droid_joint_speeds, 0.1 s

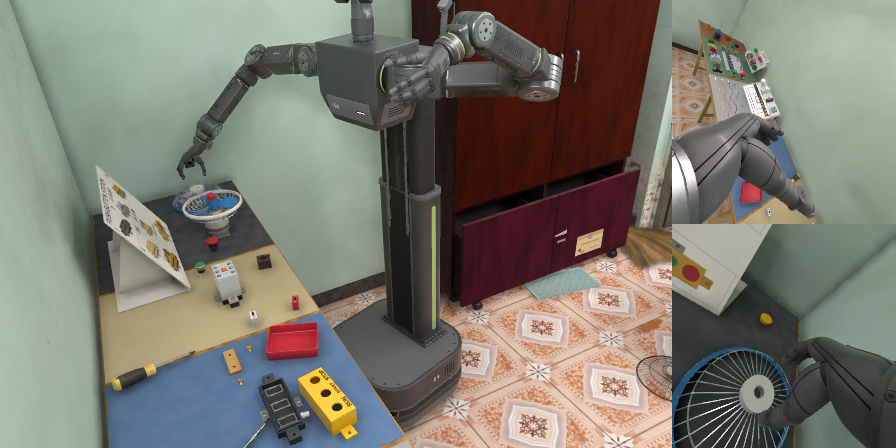R joints 7 87 -48 81 51 -19 58, 401 -615 112, 0 0 -100, 86 -50 0, 64, tips 12 1 104, 20 78 105, 5 78 105, -8 34 55, -18 33 50. L joints 93 124 -56 125 -71 52 -78, 355 435 615, 73 -65 -22, -57 -75 34, 81, tips 13 10 103, 18 -89 104, 3 -89 105, -11 -90 102, -24 -88 86. Torso joints 853. Base. Camera 1068 1196 891, -51 -71 -49, -78 62 -9

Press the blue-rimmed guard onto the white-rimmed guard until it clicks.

[0.00, 0.00, 0.00, 0.00, 0.00, 0.00, 0.00, 0.20, 0.000, 0.000, 0.000, 0.000, 0.000, 0.000, 0.000, 0.000, 0.000, 0.000, 0.000, 0.000, 0.000, 0.000, 0.000, 0.00, 0.00, 0.00, 0.00, 0.00, 0.00, 0.00, 0.00, 0.000, 0.000, 0.000, 0.000, 0.000, 0.000, 0.000, 0.000, 0.000, 0.000, 0.000, 0.000, 0.000, 0.000, 0.000, 0.000, 0.000, 0.000, 0.00]
